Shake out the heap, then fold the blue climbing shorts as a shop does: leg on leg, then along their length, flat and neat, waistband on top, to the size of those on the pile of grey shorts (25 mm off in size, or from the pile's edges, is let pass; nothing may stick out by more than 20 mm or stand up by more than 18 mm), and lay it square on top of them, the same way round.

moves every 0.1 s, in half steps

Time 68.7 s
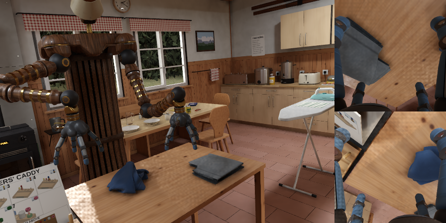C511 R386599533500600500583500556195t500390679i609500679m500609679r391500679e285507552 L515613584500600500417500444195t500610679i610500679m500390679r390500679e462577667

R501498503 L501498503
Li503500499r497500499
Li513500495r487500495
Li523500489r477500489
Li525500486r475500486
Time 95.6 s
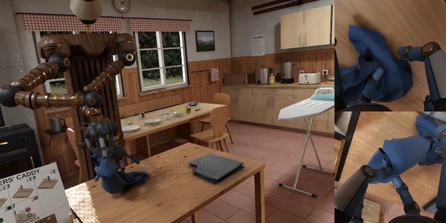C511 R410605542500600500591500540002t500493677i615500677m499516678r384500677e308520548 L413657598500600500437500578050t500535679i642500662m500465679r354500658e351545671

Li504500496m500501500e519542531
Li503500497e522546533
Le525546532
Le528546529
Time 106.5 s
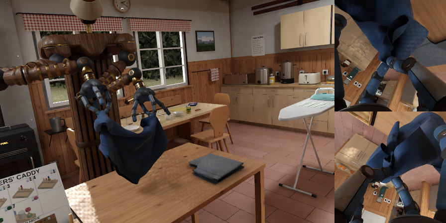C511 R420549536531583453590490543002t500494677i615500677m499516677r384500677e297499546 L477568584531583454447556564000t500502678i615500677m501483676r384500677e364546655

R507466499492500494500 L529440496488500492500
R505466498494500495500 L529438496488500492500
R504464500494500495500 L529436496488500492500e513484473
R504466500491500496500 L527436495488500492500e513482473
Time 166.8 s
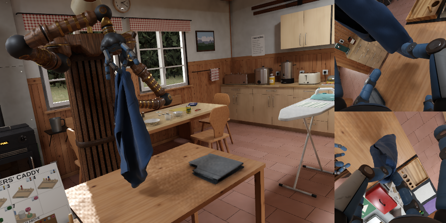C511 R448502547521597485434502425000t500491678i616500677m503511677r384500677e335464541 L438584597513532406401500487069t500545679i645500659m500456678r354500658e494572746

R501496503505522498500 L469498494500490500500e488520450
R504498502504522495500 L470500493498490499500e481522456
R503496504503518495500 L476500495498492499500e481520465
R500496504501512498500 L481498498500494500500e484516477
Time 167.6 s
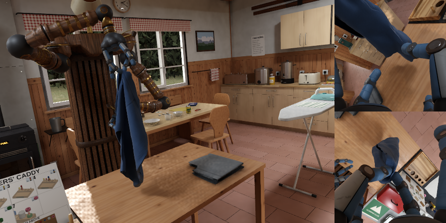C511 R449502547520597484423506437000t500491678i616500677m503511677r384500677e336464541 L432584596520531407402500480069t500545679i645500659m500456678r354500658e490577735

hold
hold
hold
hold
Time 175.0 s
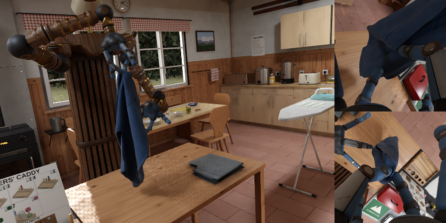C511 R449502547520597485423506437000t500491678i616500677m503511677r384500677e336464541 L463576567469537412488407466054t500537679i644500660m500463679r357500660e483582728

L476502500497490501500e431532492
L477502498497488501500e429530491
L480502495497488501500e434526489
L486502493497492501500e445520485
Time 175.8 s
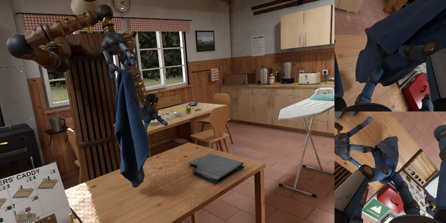C511 R449502547520597485423506437000t500491678i616500677m503511677r384500677e336464541 L459577561477534409492406467054t500537679i644500660m500463679r357500660e460591723

L503502479e453512458
L503500479e450510456
L502504481e454508461
L502506486e480502473
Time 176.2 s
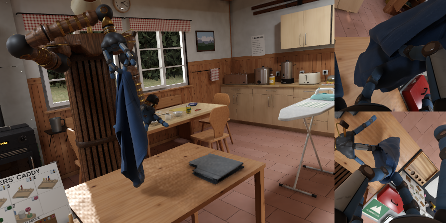C511 R449502547520597485423506437000t500491678i616500677m503511677r384500677e336464541 L459578556477534409492406467054t500537679i644500660m500463679r357500660e450593715

L502506486e510498483
L504504486e532494489
L504502486e542492491
L503502488e537490491
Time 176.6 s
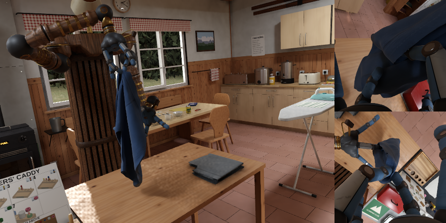C511 R449502547520597485423506437000t500491678i616500677m503511677r384500677e336464541 L460580552477534409492406467054t500537679i644500660m500463679r357500660e454592712

L502500492e528492493
L499498497e518496495
Le512498497
hold
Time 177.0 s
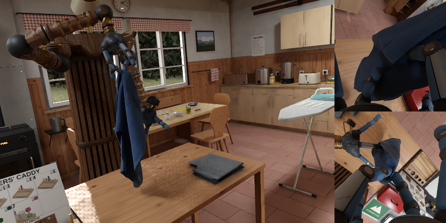C511 R449502547520597485423506437000t500491678i616500677m503511677r384500677e336464541 L461580551478534409492406467054t500537679i644500660m500463679r357500660e457592712

hold
hold
hold
L500500504
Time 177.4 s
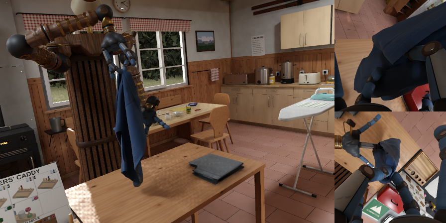C511 R449502547520597485423506437000t500491678i616500677m503511677r384500677e336464541 L461580551478534409492406467054t500537679i644500660m500463679r357500660e457592712

L501500507
hold
hold
hold
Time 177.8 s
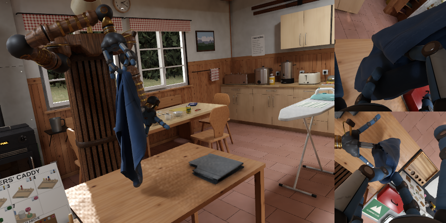C511 R449502547520597485423506437000t500491678i616500677m503511677r384500677e336464541 L461580551478534409492406467054t500537679i644500660m500463679r357500660e456592712

hold
hold
hold
hold
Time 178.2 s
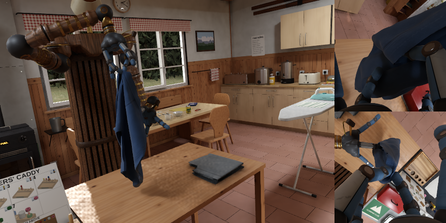C511 R449502547520597485423506437000t500491678i616500677m503511677r384500677e336464541 L461580551478534409492406467054t500537679i644500660m500463679r357500660e456592712

hold
hold
hold
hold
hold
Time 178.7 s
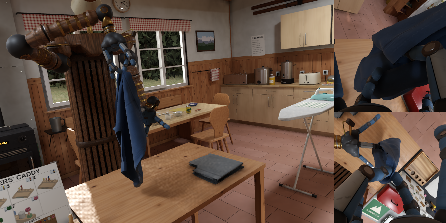C511 R449502547520597485423506437000t500491678i616500677m503511677r384500677e336464541 L461580551478534409492406467054t500537679i644500660m500463679r357500660e456592712

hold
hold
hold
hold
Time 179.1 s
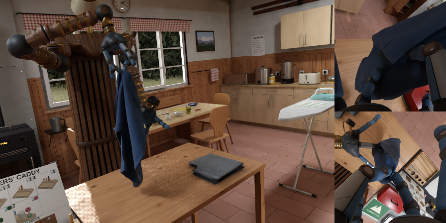C511 R449502547520597485423506437000t500491678i616500677m503511677r384500677e336464541 L461580551478534409492406467054t500537679i644500660m500463679r357500660e456592712

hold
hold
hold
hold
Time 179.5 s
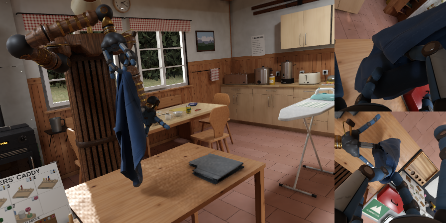C511 R449502547520597485423506437000t500491678i616500677m503511677r384500677e336464541 L461580551478534409492406467054t500537679i644500660m500463679r357500660e456592712

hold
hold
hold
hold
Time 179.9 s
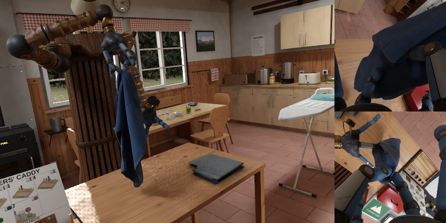C511 R449502547520597485423506437000t500491678i616500677m503511677r384500677e336464541 L461580551478534409492406467054t500537679i644500660m500463679r357500660e456592712

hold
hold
L498500499t500497500i502500498m500502500r497500497
L498500495t500495500m500505500
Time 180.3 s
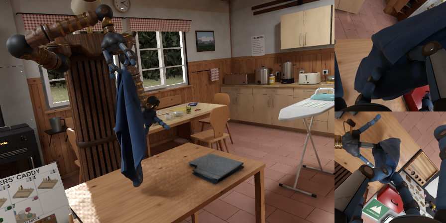C511 R449502547520597485423506437000t500491678i616500677m503511677r384500677e336464541 L461580551478534409492406467052t500536679i643500660m500464679r357500660e456592712

L499500493t500495500
L499500493t500495500m500505500
L499498493t500495500m500505500
L501498494t500495500m500505500
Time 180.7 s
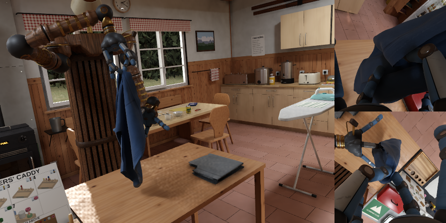C511 R449502547520597485423506437000t500491678i616500677m503511677r384500677e336464541 L461580548478534409492406467040t500530679i643500661m500470679r358500661e460591710

L499498497t500495500m500505500
Lt500495500m500505500
Lt500495500m500505500
Lt500495500m500506500
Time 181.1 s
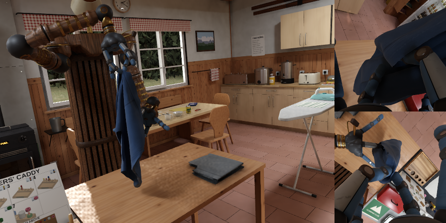C511 R449502547520597485423506437000t500491678i616500677m503511677r384500677e336464541 L461580548478534409492406467028t500524679i643500661m500476679r358500661e461590710

Lt500495500m500506500
Lt500495500m500506500
Lt500495500m500506500
Lt500494500m500506500
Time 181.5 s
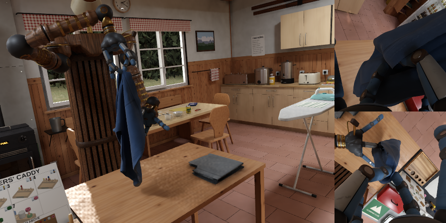C511 R449502547520597485423506437000t500491678i616500677m503511677r384500677e336464541 L461580548478534409492406467016t500518679i643500661m500482680r358500661e461590710

Lt500494500m500506500
Lt500494499m500506499
Lt500494499m500507499
Lt500495500m500506500
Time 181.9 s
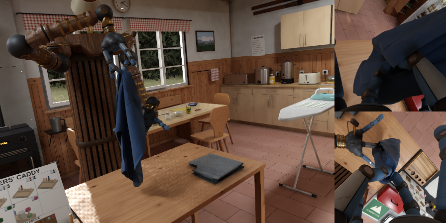C511 R449502547520597485423506437000t500491678i616500677m503511677r384500677e336464541 L461580548478534409492406467002t500510679i643500661m500489679r358500661e461590710

Lt500496500m500506500
Lt500495500m500507501
Lt500493500m500509500
Lt500492500
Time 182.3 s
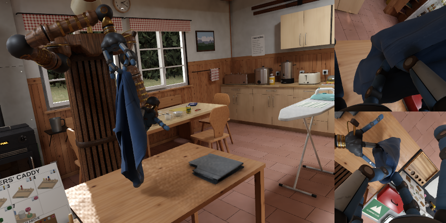C511 R449502547520597485423506437000t500491678i616500677m503511677r384500677e336464541 L461580548478534409492406467000t500510682i643500661m500490683r358500661e461590710

Lt500489495m500516493r497500497
Lt500476484i499500500m500537478r500500499
Lt500465472i496500503m500554459r504500503
Lt500461469i493500506m500556454r506500505
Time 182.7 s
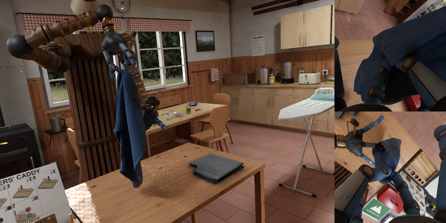C511 R449502547520597485423506437000t500491678i616500677m503511677r384500677e336464541 L461580548478534409492406467000t500510682i637500665m500493682r363500666e461590710

Li494500505r506500504
Lt500461470i495500503r504500503
Lt500462471i496500503r504500502
Li497500502r506500504
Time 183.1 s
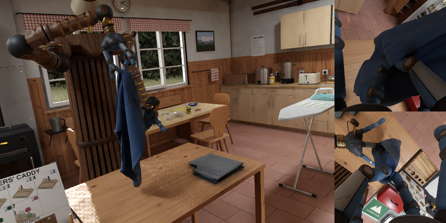C511 R449502547520597485423506437000t500491678i616500677m503511677r384500677e336464541 L461580548478534409492406467000t500509681i628500672m503493682r369500670e461590710

L502498505r504500503
R496498505 L509492504500502496500r506500503
R493498506500498500500 L520486505501504489500r503500502
R490498506500496500500 L532478506502506486500i499500501r501500500
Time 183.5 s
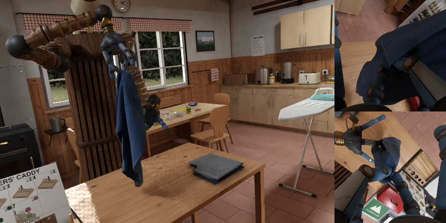C511 R448502547520597485423506436000t500491678i616500677m503511677r384500677e335464541 L464578548478536409486407467000t500509681i629500671m504493682r375500673e465589710

R489500508498496499500 L539472507502508481500r503500501
R487502509497496501500 L541470506503508479500r502500501e584464491
R487502509499496502500 L539470505502508481500i500500499r504500502e581462492
R487500509500496500500 L535470506502508481500r505500502
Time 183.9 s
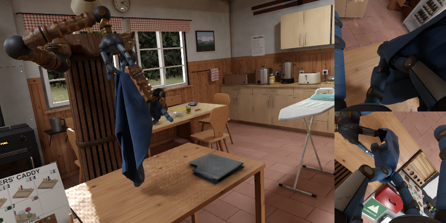C511 R446503549521597485426505433000t500491678i616500677m503511677r384500677e333465541 L473572549478541411471411466000t500509681i626500673m504493683r377500674e480583709

R487500509500494500500 L533470505502508481500r504500502
R485500508499494502500 L531468504501508479500r503500501
R485500508499496502500 L530468503501508479500r504500501
R487500509500496500500 L525470503502510481500r503500501
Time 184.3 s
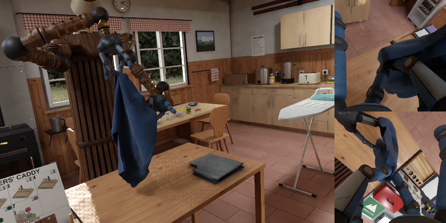C511 R443504550521597485428505431000t500491678i616500677m503511677r384500677e331466541 L480566549479546414455417467000t500508681i623500675m504492683r383500676e492576707

R487502509500494500500 L521470501504510482500r503500501e561454484
R487502509499494502500 L520468500504510482500i506500496e560452482
R487500509499496502500 L520468500504510482500e555452482
R489498510499496502500 L518468500502512481500
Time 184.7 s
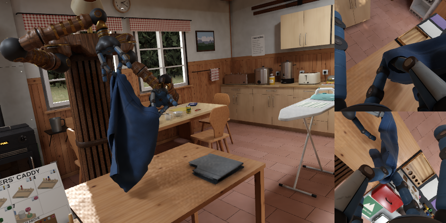C511 R440505551521597485431504428000t500491678i616500677m503511677r384500677e328467541 L485560549479551417441425469000t500508681i624500674m505492683r385500677e505566704

R489500510499494502500 L515466501502512481500
R486500511499494502500 L515466501503510484500
R486500511501494503500 L516468499504510482500
R487500509501496503500 L516468499504512482500e543446480
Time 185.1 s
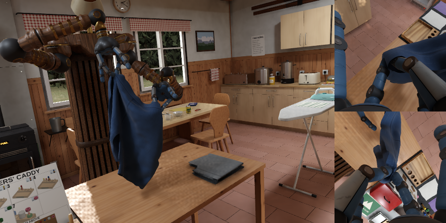C511 R438506553520597486434503425000t500491678i616500677m503511677r384500677e327467541 L488553548480556420429435472000t500508681i624500674m505492683r385500677e514556700

R487500509501496503500 L513466500504512482500e542446482
R489500510501494503500 L513466502504512482500e535448481
R489500510499494502500 L511466501504512482500e532450480
R487500509499494502500 L512466499504510482500e530450479
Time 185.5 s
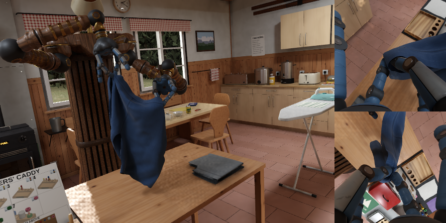C511 R436506555519597487437501422000t500491678i616500677m503511677r384500677e325467541 L492546548481562424419447477000t500508681i624500674m505492683r385500677e522545697

R487502509501496503500 L509466500504510482500e525452479
R487502509501496503500 L509464500502510481500e525452481
R487500509500494504500 L509464500503512484500e523450480
R489500510499494502500 L506464501503512484500e520450476
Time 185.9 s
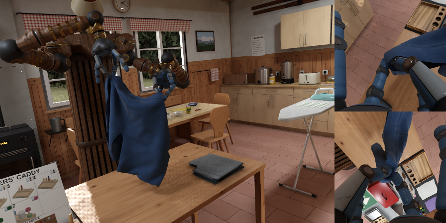C511 R433507556517598488441500420000t500491678i616500677m503511677r384500677e324468541 L494539548483566427411459483000t500508681i624500674m506492683r385500677e527534693

R489500510499494502500 L504462500503512484500e519450478
R487502509501494503500 L504464502505514485500
R487500509499494502500 L504462500505514485500
R487500509499494502500 L504462500505514485500t500465473
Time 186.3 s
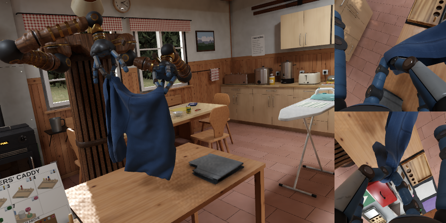C511 R431508558516598488444499417000t500491678i616500677m503511677r384500677e323468541 L496531547484571431405470492000t500507680i624500674m508493682r385500677e532523690

R489500510499494502500e496498500 L504462500505514485500
R489500508501494503500e493490501 L504462502505514485500
R489500510501494503500e488480503 L504462502505514485500
R489500510499494502500e485476504 L502460501505516485500
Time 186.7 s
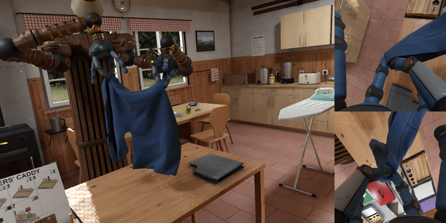C511 R429508559515598489448498414000t500491678i616500677m503511677r384500677e320465541 L497524547485575436402482502000t500507680i624500674m508493682r385500677e534512686

R488500507499494502500e489482504 L502460501507516486500
R487500509502494501500e490494502 L502460501507514486500
R489500508500494500500e496502500 L502460501504514486500
R489500508499494502500 L500460500504514486500
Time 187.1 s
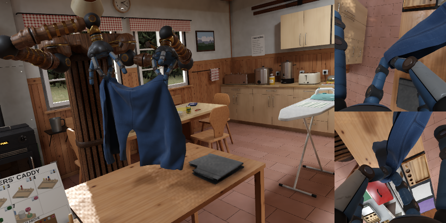C511 R426509560515598490452498412000t500491678i616500677m503511677r384500677e318463542 L498515547486580441401492513000t500506680i624500674m508493682r385500677e535501681

R489500508499494502500 L499462502505514485500
R492500507 L499468502503510488500
R493500506500498500500 L499476502502506492500
R496498505 L498488504502504496500
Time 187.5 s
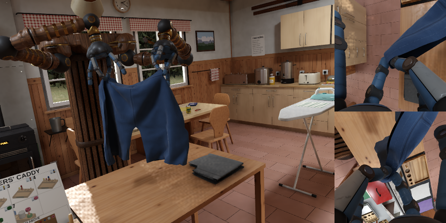C511 R425510561515598490455498411000t500491678i616500677m503511677r384500677e317463542 L498510547489582444402500519000t500506680i624500674m508493682r385500677e535494678

hold
hold
hold
hold
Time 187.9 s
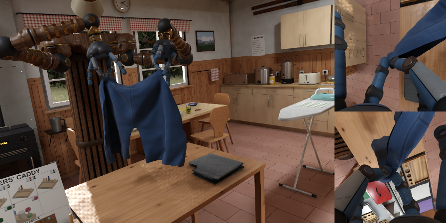C511 R425509561515598490455498411000t500491678i616500677m503511677r384500677e317463542 L498510547488582444402500520000t500506680i624500674m508493682r385500677e535493678

hold
R498498504 L499496502
hold
hold
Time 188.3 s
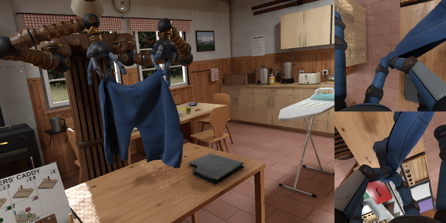C511 R425510561515598490455498411000t500491678i616500677m503511677r384500677e317463542 L498510547488582444402500520000t500506680i624500674m508493682r385500677e535493678

hold
hold
hold
hold
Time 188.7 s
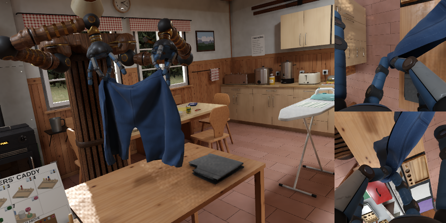C511 R425510561515598490455498411000t500491678i616500677m503511677r384500677e317463542 L498510547488582444402500520000t500506680i624500674m508493682r385500677e535493678

hold
hold
R493498506 L502498501e499496497
R488498506 L508498502
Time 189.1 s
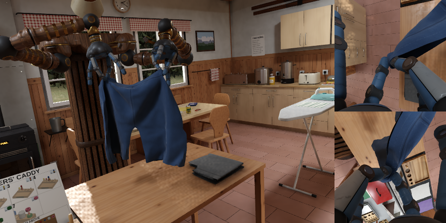C511 R424510562515598490455498411000t500491678i616500677m503511677r384500677e316463542 L499510546489582444402500520000t500506680i624500674m508493682r385500677e535493678

R487496505 L511496501
R488496506 L509498500
R488498506 L506498501
R490494502 L504492497
